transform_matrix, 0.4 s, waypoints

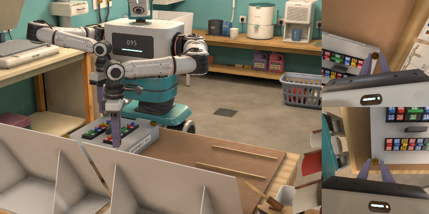R 289 -50 104, 0 0 -100, 99 -15 0, 37. L 555 178 105, 0 0 -100, 90 43 0, 26. Base. Camera 1746 979 749, -83 -44 -34, -46 89 -1
right matrix: 0.148 0.989 -0.001 0.289 0.989 -0.148 0.001 -0.050 0.001 -0.001 -1.000 0.104; gripper: 0.037
left matrix: -0.426 0.905 -0.003 0.555 0.905 0.426 0.001 0.178 0.002 -0.002 -1.000 0.105; gripper: 0.026
base: 0.000 0.000 0.000

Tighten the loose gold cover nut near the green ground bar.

right matrix: 0.148 0.989 -0.002 0.289 0.989 -0.148 0.001 -0.050 0.000 -0.002 -1.000 0.086; gripper: 0.000
left matrix: -0.425 0.905 -0.003 0.555 0.905 0.425 0.001 0.178 0.002 -0.002 -1.000 0.105; gripper: 0.000
